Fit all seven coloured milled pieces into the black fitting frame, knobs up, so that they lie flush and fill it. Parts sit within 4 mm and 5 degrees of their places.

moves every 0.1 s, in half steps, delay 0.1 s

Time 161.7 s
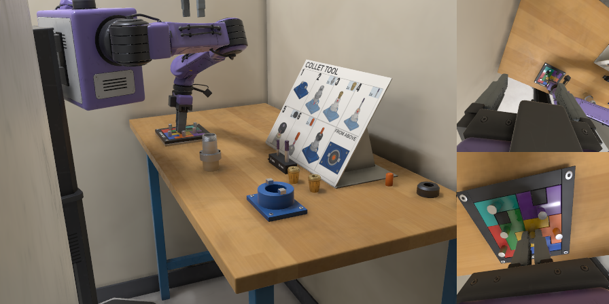C519 R456613642487599495534500406012e502528577 L469519700500600500559500419094e396461657

hold
hold
R500494500
R500484500
R503458496
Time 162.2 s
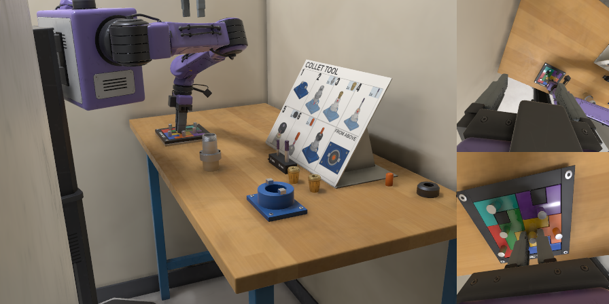C519 R456613642487599495534500406019e502528577 L469519700500600500559500419094e396461657

R505428493e510458485
R516400471501500497500e523438463
R533384439503500494500e537424430
R550388403503500489513e548416395
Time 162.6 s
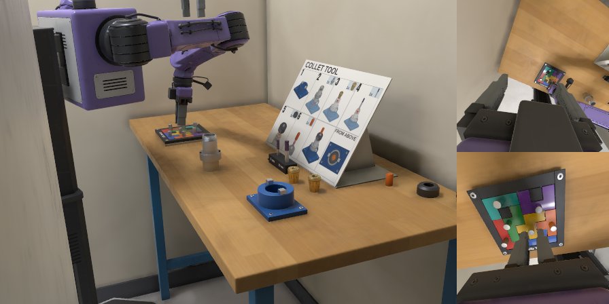C519 R457602640488599496534500406019e505519572 L469519700500600500559500419094e396461657

R567404371504500486500e550418364
R574432356503500485500e546438348
R574460354503500485500e537460344
R563482376502500487500
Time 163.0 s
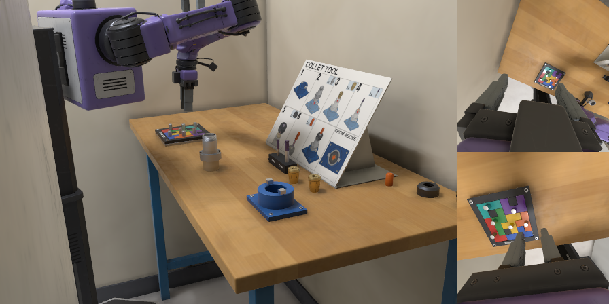C519 R467588622495600499534501406032e513509550 L469519700500600500559500419094e396461657

R544494408501500490500
R527500445
hold
R505502488
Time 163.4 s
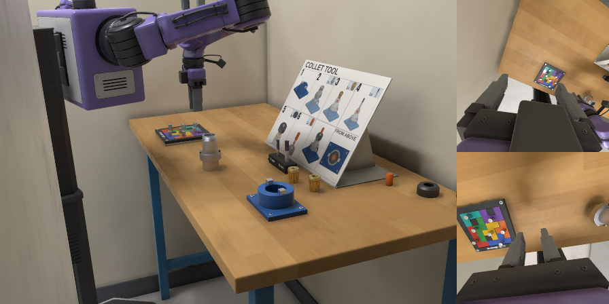C519 R474586608500600501534501406032e515508537 L469519699500600500559500419094e396461657

hold
hold
hold
hold
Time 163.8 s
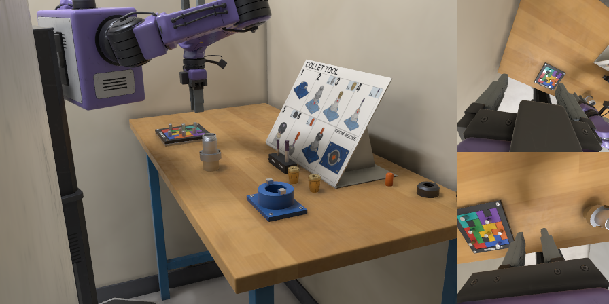C519 R475586607500600500534500406032e515508537 L469519700500600500559500419094e396461657

hold
hold
hold
hold
